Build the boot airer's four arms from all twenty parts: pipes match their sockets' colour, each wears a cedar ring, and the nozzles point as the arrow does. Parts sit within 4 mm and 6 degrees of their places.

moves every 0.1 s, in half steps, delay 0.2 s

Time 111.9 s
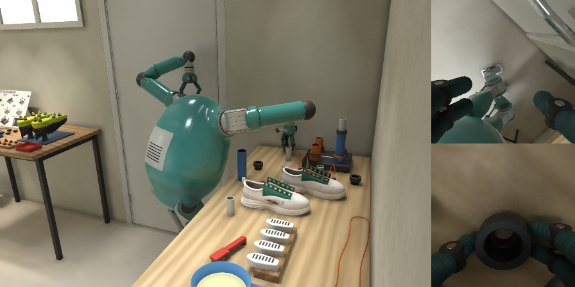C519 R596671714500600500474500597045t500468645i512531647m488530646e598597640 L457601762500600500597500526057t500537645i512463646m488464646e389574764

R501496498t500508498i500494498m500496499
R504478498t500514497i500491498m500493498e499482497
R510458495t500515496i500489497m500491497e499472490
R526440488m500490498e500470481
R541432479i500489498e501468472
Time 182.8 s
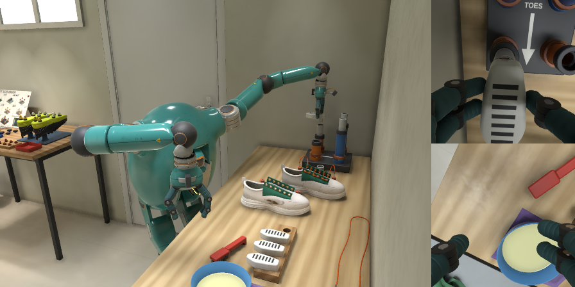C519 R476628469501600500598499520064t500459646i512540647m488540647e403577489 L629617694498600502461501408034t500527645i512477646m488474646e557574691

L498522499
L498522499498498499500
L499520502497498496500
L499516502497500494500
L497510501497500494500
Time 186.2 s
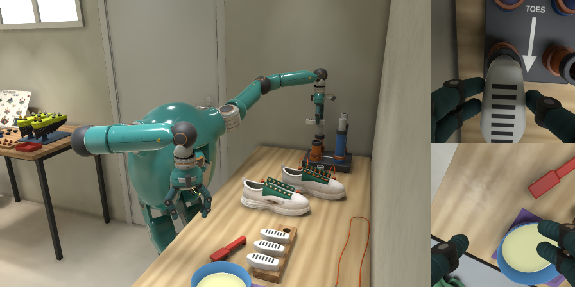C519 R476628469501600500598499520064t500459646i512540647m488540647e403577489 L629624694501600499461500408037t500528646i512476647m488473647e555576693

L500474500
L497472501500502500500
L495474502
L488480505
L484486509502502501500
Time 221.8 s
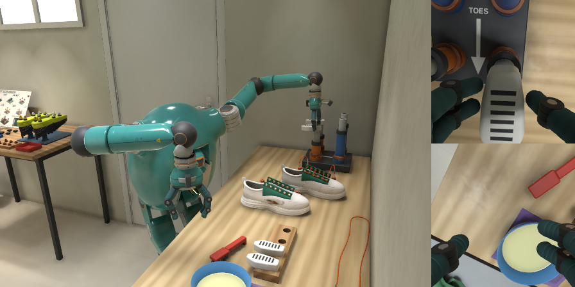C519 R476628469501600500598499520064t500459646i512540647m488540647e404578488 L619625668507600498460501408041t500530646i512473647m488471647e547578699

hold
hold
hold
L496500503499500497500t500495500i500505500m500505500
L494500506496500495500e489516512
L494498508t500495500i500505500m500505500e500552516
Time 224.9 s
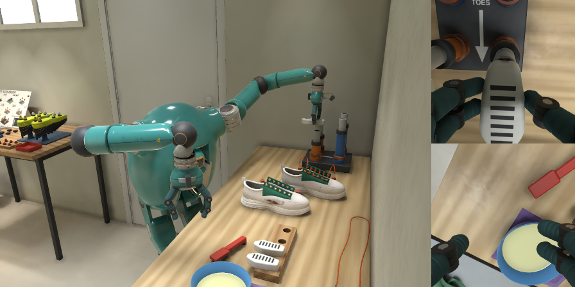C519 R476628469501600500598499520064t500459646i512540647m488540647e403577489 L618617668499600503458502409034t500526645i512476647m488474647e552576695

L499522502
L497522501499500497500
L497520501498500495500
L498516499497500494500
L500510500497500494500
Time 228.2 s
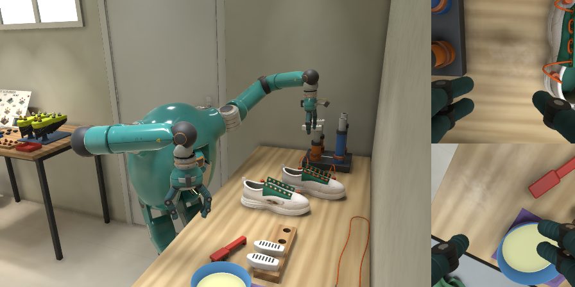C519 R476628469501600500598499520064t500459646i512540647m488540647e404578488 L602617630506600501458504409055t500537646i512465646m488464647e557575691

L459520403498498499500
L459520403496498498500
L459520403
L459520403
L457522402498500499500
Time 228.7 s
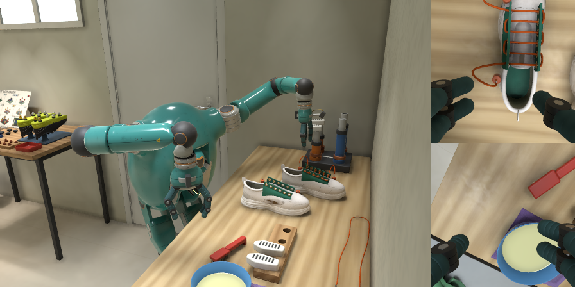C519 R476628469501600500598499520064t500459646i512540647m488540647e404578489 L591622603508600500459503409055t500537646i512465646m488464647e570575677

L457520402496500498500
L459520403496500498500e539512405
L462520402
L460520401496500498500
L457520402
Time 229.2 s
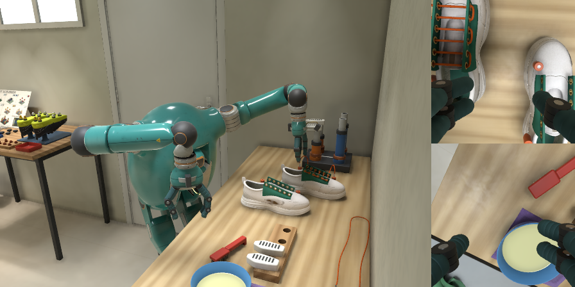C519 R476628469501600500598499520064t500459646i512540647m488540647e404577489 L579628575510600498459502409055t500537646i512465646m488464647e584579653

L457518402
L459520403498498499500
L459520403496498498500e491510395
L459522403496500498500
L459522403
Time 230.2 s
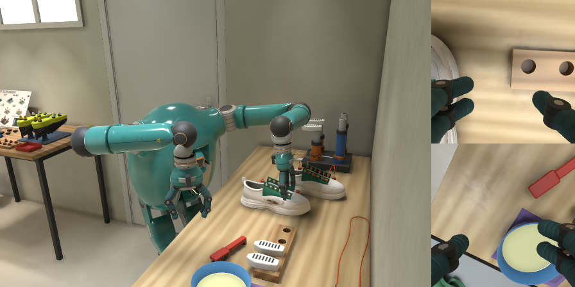C519 R476628469501600500598499520064t500459646i512540647m488540647e404578488 L556640521513599496460501408055t500537646i512465646m488464647e580589594

L461532404
L460532406496500498500
L460532406
L461530411
L471528432
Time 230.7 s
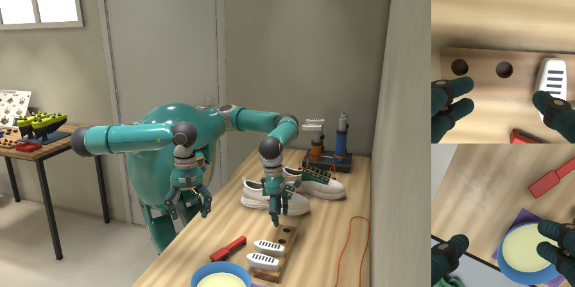C519 R476628469501600500598500520064t500459646i512540647m488540647e404578488 L545649495515599495460501408055t500537646i512465646m488464647e563594571

L483526455496500498500
L493516478
hold
hold
hold
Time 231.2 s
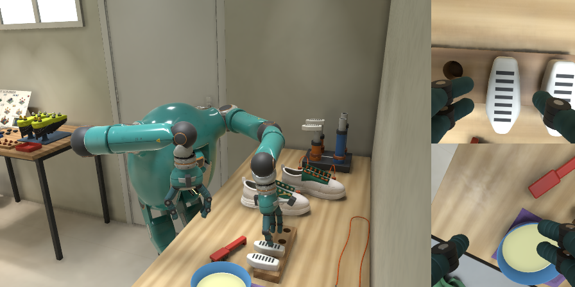C519 R476628469501600500598499520064t500459646i512540647m488540647e404578488 L539655481516599494460500408055t500537646i512465646m488464647e545598559

L501522498t500497500i500503500m500503499
L503544499500502500500t500496500
L502550501t500497500
L500542500t500495500i500503500m500504500
L497526501t500500499i500501500m500501500
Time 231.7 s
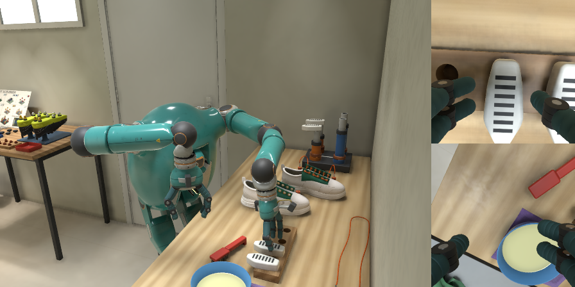C519 R476628469501600500598499520064t500459646i512540647m488540647e403578488 L540661481516599493459500409050t500534646i512467647m488467646e545601559

Lt500501500
L500500500t500502500
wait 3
Lt500495500i500505500m500505500
L500500500500498500500
Lt500495500i500505500
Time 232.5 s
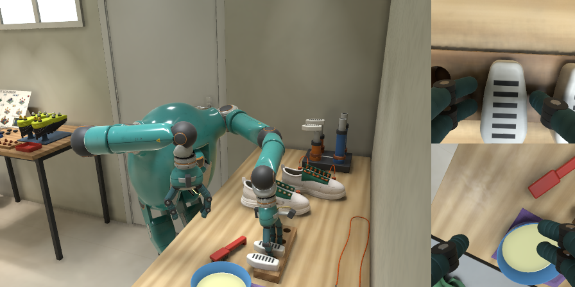C519 R476628469501600500598499520064t500459646i512540647m488540647e403578488 L540665481516599493459500409048t500534645i512468647m488468646e545604559

Lt500495500i500505500m500504500
L500500500500502500500t500495500i500505500m500504500
Lt500501500i500505500m500501500
Lt500501500i500505500m500499500
Lt500496499i500502500m500502500
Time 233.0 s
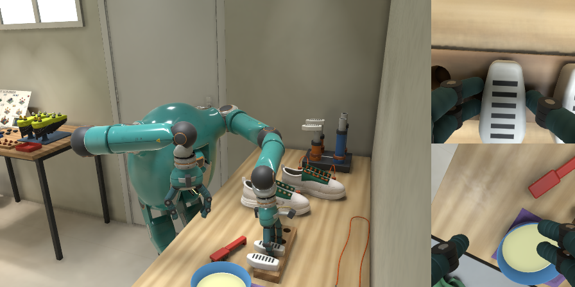C519 R476628469501600500598499520064t500459646i512540647m488540647e403578488 L540665481516599493460500408038t500528646i512474647m488473646e545604559

Lt500489498i500504499m500506499
Lt500484496i500507498m500510498
L500498500i500509497m500510497
L500484500t500485495i500510496m500511497
L500468500
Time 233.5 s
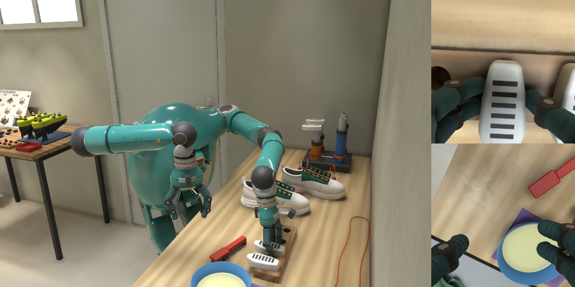C519 R476628469501600500598499520064t500459646i512540647m488540647e403578488 L540665481516599493459500409035t500527646i512476647m488474647e545604559

L500458500i500510497
L503454506t500486496
L519456533
L536460560
L544462578
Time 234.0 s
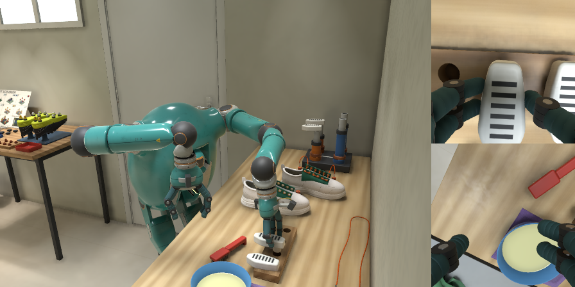C519 R476628469501600500598499520064t500459646i512540647m488540647e404578488 L540657482516599493459500409034t500526645i512476646m488474646e546599559

L548462585
L547462586
L547462586
L548462587
L548462587e550472581
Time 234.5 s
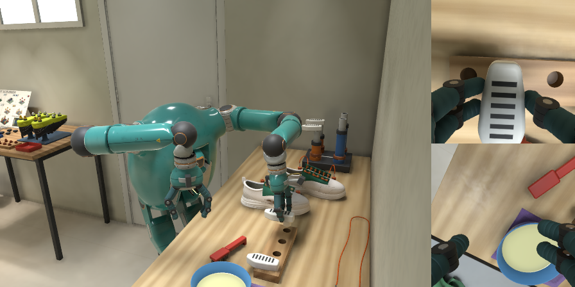C519 R476628469501600500598499520064t500459646i512540647m488540647e403578488 L551646502516598492459499409034t500526645i512476646m488474646e568593577

L548462587e543470584
L548464585501500498500
L547466586
L548466587
L550468588
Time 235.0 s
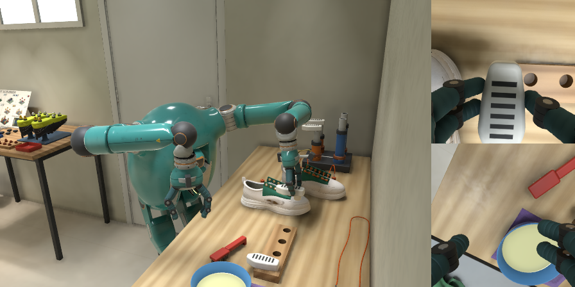C519 R476628469501600500598499520064t500459646i512540647m488540647e403578488 L564636526516598493459500409034t500526645i512476646m488474646e582586600

L550470588
L548472587
L548474587
L550474588
L550474588
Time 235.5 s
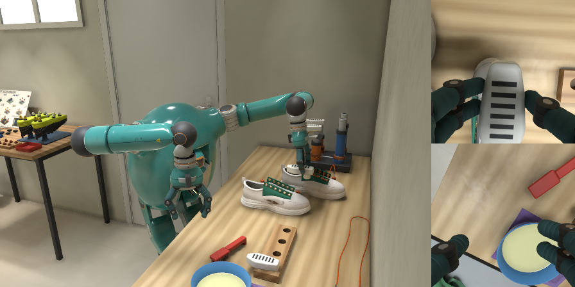C519 R476628469501600500598499520064t500459646i512540647m488540647e403578489 L578628551516599493459500409034t500526645i512476646m488474646e588582627

L548472587
L548472587
L548474589
L549474590
L550474588
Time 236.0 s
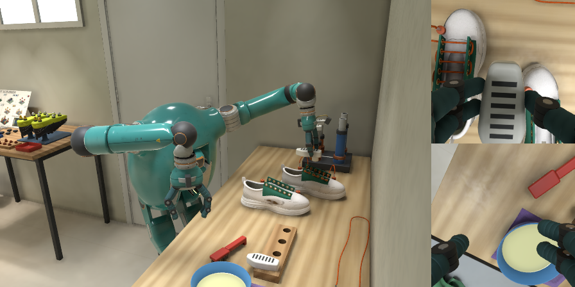C519 R476628469501600500598499520064t500459646i512540647m488540647e403578489 L592620575515599493459499409034t500526645i512476646m488474646e584579653

L550474588501500498500
L548472587
L550472588e469500549
L550474588
L550474588
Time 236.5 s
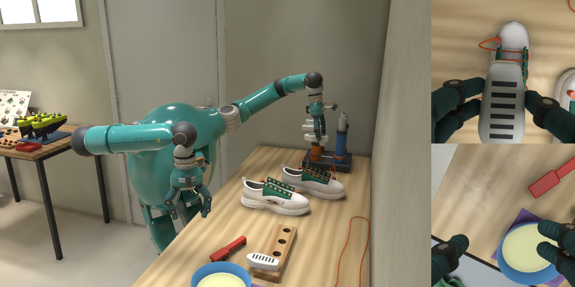C519 R476628469501600500598499520064t500459646i512540647m488540647e403578489 L604614598516598493459499409034t500526645i512476646m488474646e574575673

L549474590
L548472587
L550472588
L550474588
L550474588e497506505
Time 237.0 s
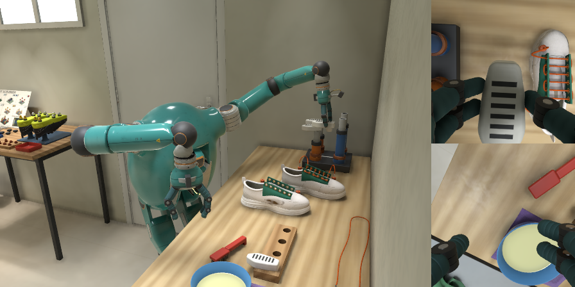C519 R476628469501600500598499520064t500459646i512540647m488540647e403577489 L619606625515599492459499409034t500526645i512476646m488474646e566576683

L548474587e500502500
L548474585e499488493
L546476579e502480488
L537484563e504484488
L525492543e505490491
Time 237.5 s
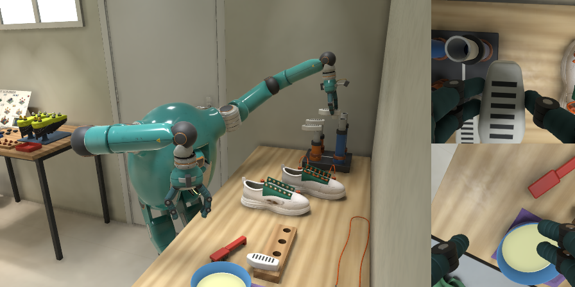C519 R476628469501600500598499520064t500459646i512540647m488540647e403578489 L633599649515599492459499409034t500526645i512476646m488474646e564575684

L514498521
L503500506
hold
hold
L512504495502498501500
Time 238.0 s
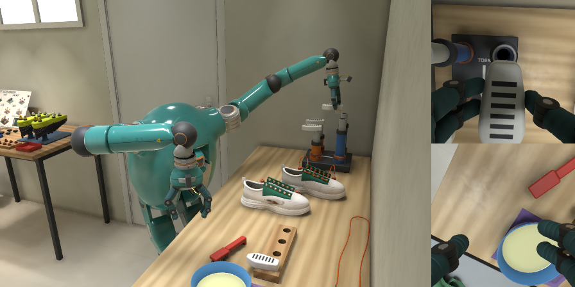C519 R476628469501600500598499520064t500459646i512540647m488540647e403577489 L639597660515599493459500409034t500526645i512476646m488474646e565572682

L522508489504498502500
L523510487
L519508490501500503500
L514508494503498504500
L512510495
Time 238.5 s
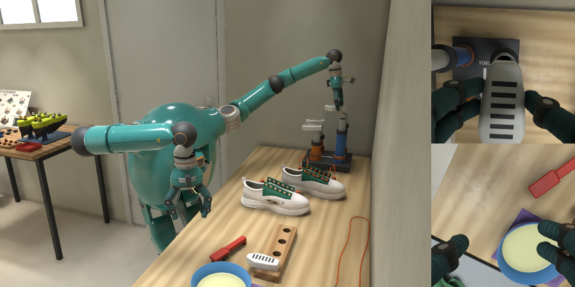C519 R476628469501600500598499520064t500459646i512540647m488540647e403577489 L642598658514599495460501408034t500526645i512476646m488474646e569573678

L506516497
L501520498
L500522500
L500522500498500499500
L497520501497500496500
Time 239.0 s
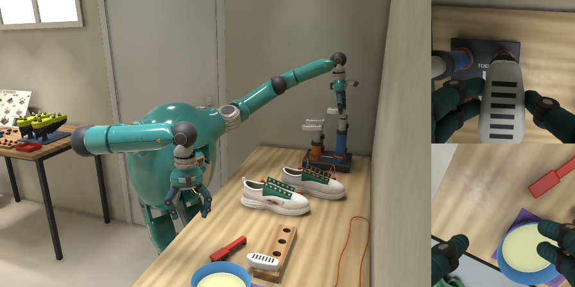C519 R476628469501600500598499520064t500459646i512540647m488540647e403577489 L645602657513599496461501408034t500526645i512476646m488474646e571574676

L496516503497500494500
L497510501497500494500
L498506499497500496500
hold
hold
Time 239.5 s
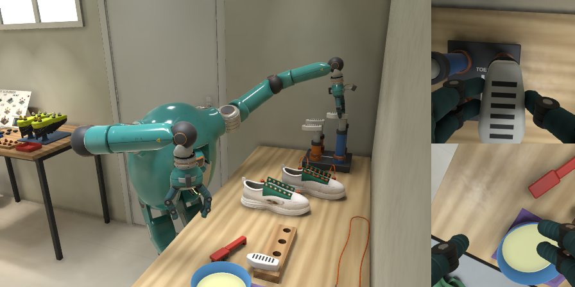C519 R476628469501600500598499520064t500459646i512540647m488540647e403577489 L645607657517598494461501408034t500526645i512476646m488474646e567573680

hold
Lt500493498i500505499m500506499
Lt500501500i500501500m500501500
Lt500502500i500499500m500499500
Lt500503500i500497500m500497500
Lt500503500i500496500m500496500
Lt500507500i500491500m500492500
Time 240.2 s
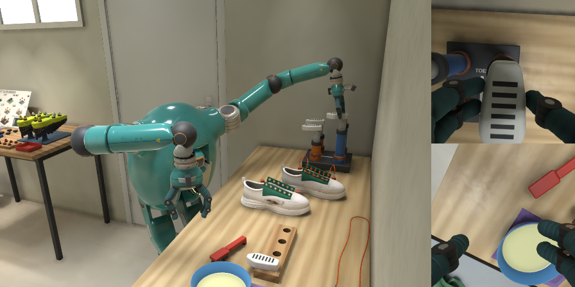C519 R476628469501600500598499520064t500459646i512540647m488540647e403577489 L644607657517598493461501408037t500528646i512475646m488473647e566573681

Lt500507500i500491500
Lm500495500
hold
hold
hold
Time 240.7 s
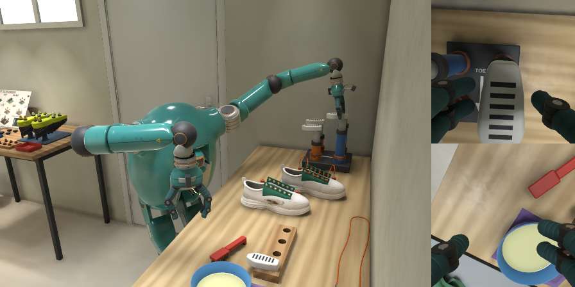C519 R476628469501600500598499520064t500459646i512540647m488540647e403577489 L644607657517598493461501408054t500536645i512466646m488465647e566573681

hold
L500474500
L498448495
L489438469
L481442442502500501500
L474470418503500504500
L470500404502500505500
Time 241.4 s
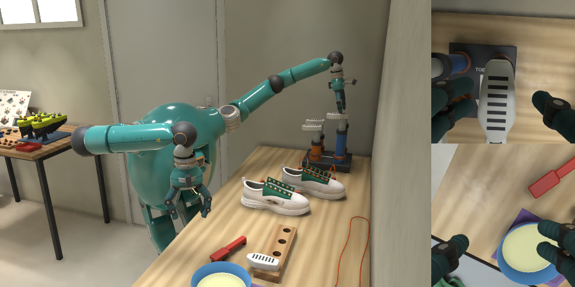C519 R476628469501600500598499520064t500459646i512540647m488540647e404577489 L643598654517598493461500408054t500536645i512465646m488465647e569572678

L469522402502500505500
L468534403
L467540405501500503500
L468542408502500505500
L470544407
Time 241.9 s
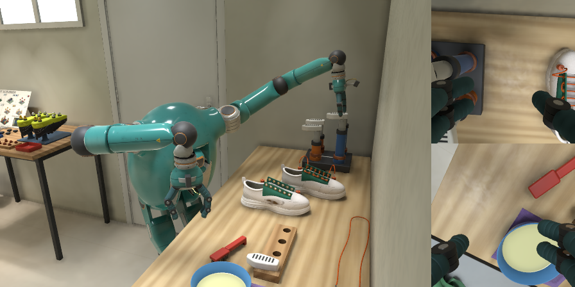C519 R476628469501600500598499520064t500459646i512540647m488540647e404577489 L635598629514599495461501408054t500536645i512465646m488465647e573574672

L470546407500500504500
L470544407500500504500
L470542407500500504500
L470544407500500504500
L470544409502500505500e525520441
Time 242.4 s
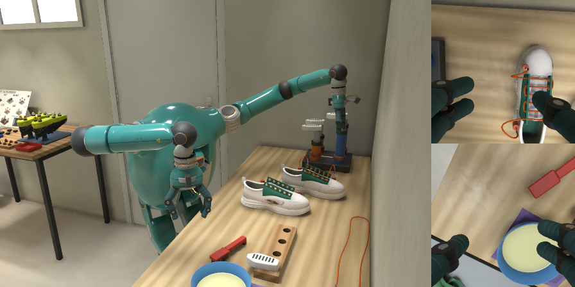C519 R476628469501600500598499520064t500459646i512540647m488540647e404577489 L627610603510599497461501408054t500536645i512465646m488465647e580578662

L470544409
L469542406501500503500
L470544407500500504500
L470544407500500504500
L470544407501500503500
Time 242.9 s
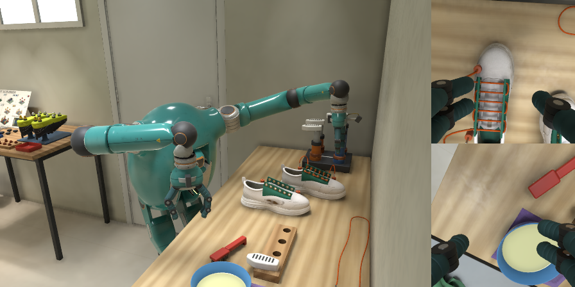C519 R476628469501600500598499520064t500459646i512540647m488540647e404577489 L618622577507600498461501408054t500536645i512465646m488465647e587584645

L470544409501500503500
L470544409500500504500
L470544407500500504500
L471542410501500503500
L471542414501500503500
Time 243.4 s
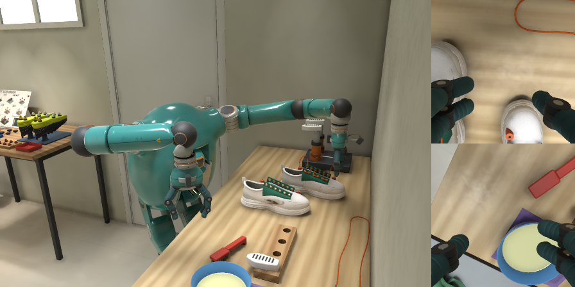C519 R476628469501600500598499520064t500459646i512540647m488540647e404577489 L609634551503600500461501408054t500536645i512465646m488465647e589592622

L479538434501500503500
L486530458
L494516481
hold
L500500500
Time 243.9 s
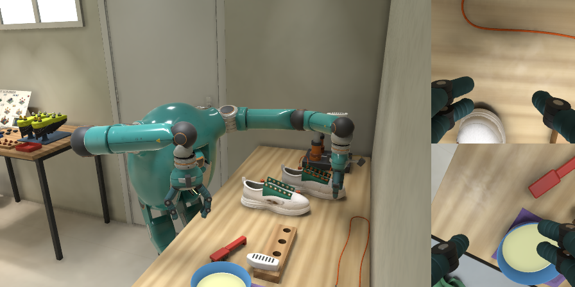C519 R476628469501600500598499520064t500459646i512540647m488540647e404578488 L603644532500600501461501408054t500536645i512465646m488465647e585598603

hold
B500500499
B499501491
B498502477
B497504462
B496505448
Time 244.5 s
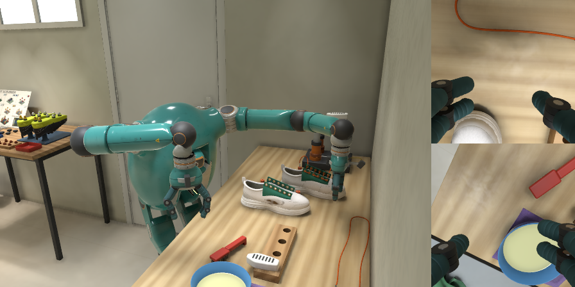C519 R474628469501600500598499519064t500459646i512540647m488540647e402578489 L602645530500600501460501408054t500536645i512465646m488465647e585599601

B495506438
B495506433
B495506432
B495506435
B496505443
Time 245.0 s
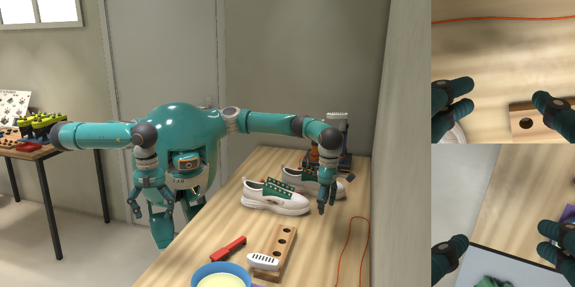C519 R446628470501600500600499499064t500459646i512540647m488540647e379578504 L583645504501600501442501418054t500536645i512465646m488465647e580599578

B497504454
B498503467
B499502483
hold
hold
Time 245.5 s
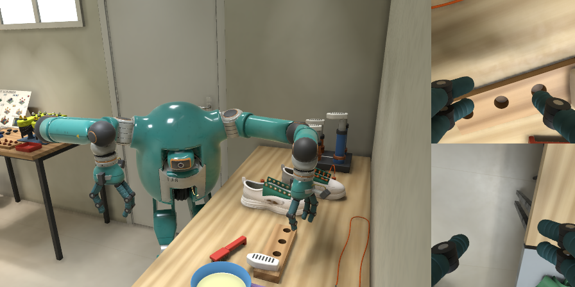C519 R418628477501600500598499479064t500459646i512540647m488540647e360578524 L559645483501600501427501431054t500536645i512465646m488465647e572599555

hold
hold
hold
hold
L481506489500492500500
L460512473500482500500
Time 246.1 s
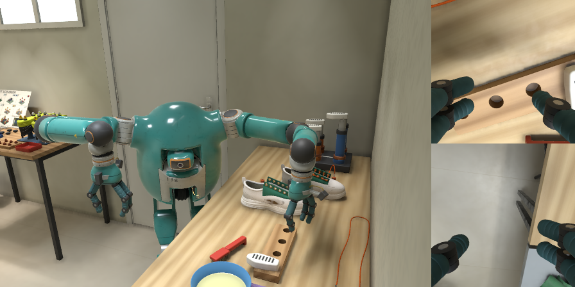C519 R417628477501600500598499478064t500459646i512540647m488540647e359578524 L558645482501600500427501432054t500536645i512465646m488465647e571599555

L443518460500472500500
L431524453500466500500
L425528450500466500500
L427532453500466500500
L441528462500472500500
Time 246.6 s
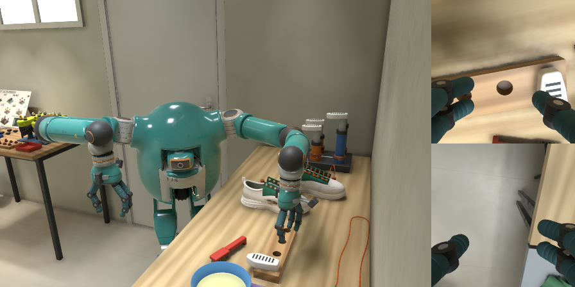C519 R417628477500600500598499478064t500459646i512540647m488540647e359578525 L546649474500600500441501419054t500536645i512465646m488465647e562601547

L458520473498480500500
L479512484498490500500
hold
hold
hold
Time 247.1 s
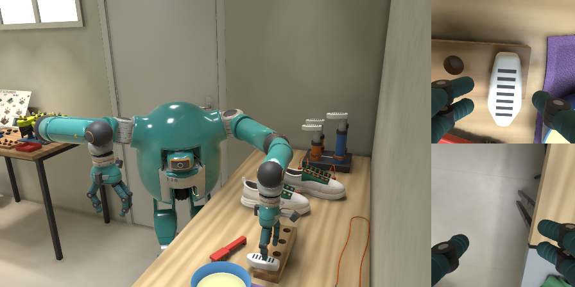C519 R417628477500600500598499478064t500459646i512540647m488540647e359578525 L533655465500600500461500408054t500536645i512465646m488465647e548603538

L500522502t500497500i500502500m500503500
L500542502500502500500t500496500i500503500
L500550500t500498500
L498542500t500495499i500504499m500504499
L498526500t500501500i500501500m500501500
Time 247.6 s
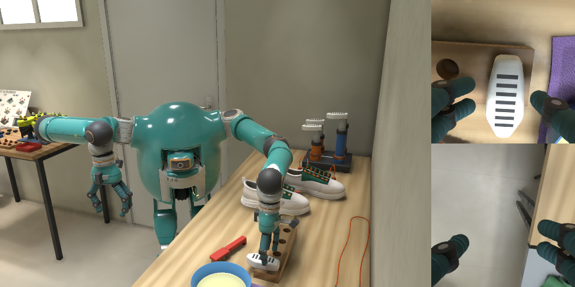C519 R417628477501600500598499478064t500459646i512540647m488540647e359578525 L533661465500600500460500408050t500534646i512467647m488467647e548606539

Lt500501500
hold
Li500499500
Lt500496500i500504500m500504500
Lt500495500i500505500m500505500
Lm500505500
Lt500495500i500505500m500505500
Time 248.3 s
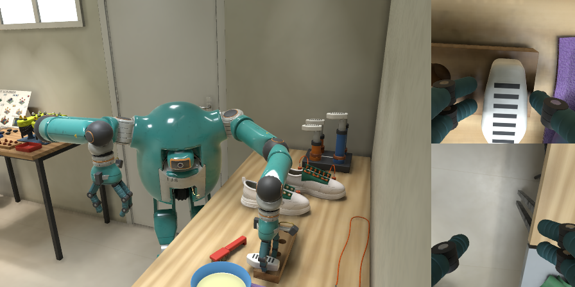C519 R417628477501600500598499478064t500459646i512540647m488540647e359578525 L532666465500600500460500408048t500533645i512468646m488468647e548609539

Lt500495500i500505500m500505500
Lt500501500m500505500
Lt500501500i500505500m500500499
Li500505500
Li500505500m500499500
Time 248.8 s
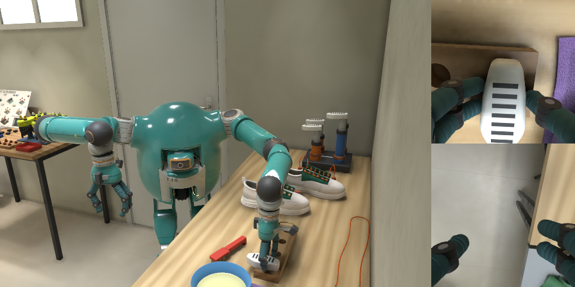C519 R417628477501600500598499478064t500459646i512540647m488540647e359578525 L532665465500600500460500408037t500529646i512475646m488474647e548609539

Lt500496499i500501500m500503500
L500498500t500491498i500504498m500507499
L500484500t500486496i500508497m500510498
L502468500t500486496i500510496m500510497
L502458502i500510497m500511497
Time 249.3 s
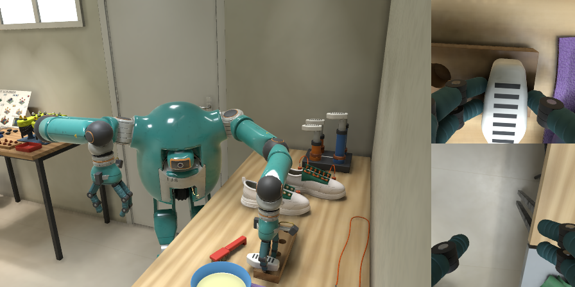C519 R417628477501600500598499478064t500459646i512540647m488540647e359578525 L532665465500600500460500408036t500529646i512478647m488475646e548608539

L505456508
L524458534
L542462561
L552464578
L554462582
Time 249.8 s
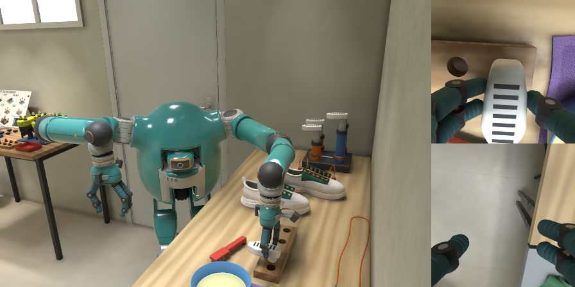C519 R417628477501600500598499478064t500459646i512540647m488540647e359578525 L533656467500600500460500408034t500528645i512478646m488475646e553604541

L556460584
L556460584
L556462582
L554462582502502500500
L554462582
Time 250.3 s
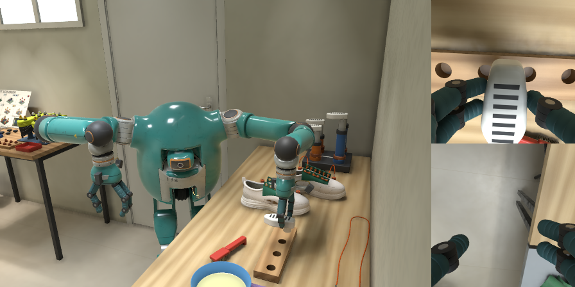C519 R417628477501600500598499478064t500459646i512540647m488540647e359578525 L550645491500600499460500408034t500528645i512478646m488475646e576599560

L554464584
L556464584
L556466584
L556468584
L556470584
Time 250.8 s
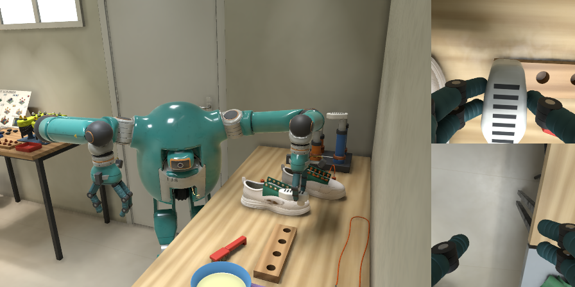C519 R417628477501600500598499478064t500459646i512540647m488540647e359578525 L565635514500600500459500409034t500528645i512478646m488475646e589591583

L556474584
L556476584
L558476584
L558476586
L556476586e472458588
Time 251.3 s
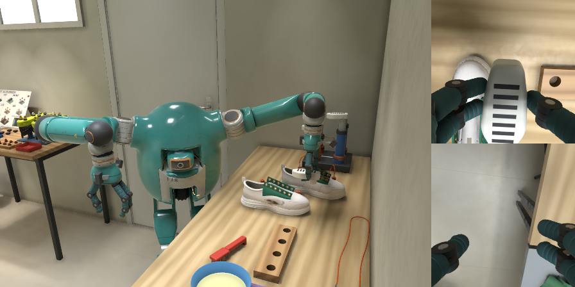C519 R417628477501600500598499478064t500459646i512540647m488540647e359578525 L581627537500600500459500409034t500528645i512478646m488475646e592579611

L556476584e470468580
L556476582e469472572
L552480578502500498500e467478562
L542486563e475486544
L529494542
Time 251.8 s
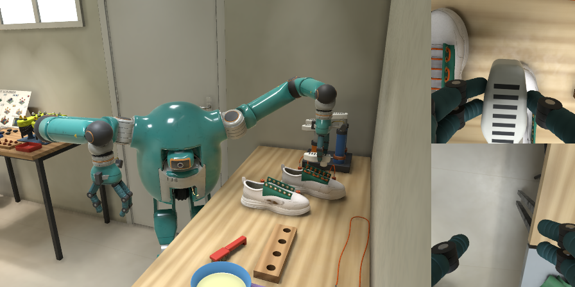C519 R417628477501600500598499478064t500459646i512540647m488540647e359577525 L597620561499600500459499409034t500528645i512478646m488475646e584568635

L516498521
hold
hold
hold
B498502502
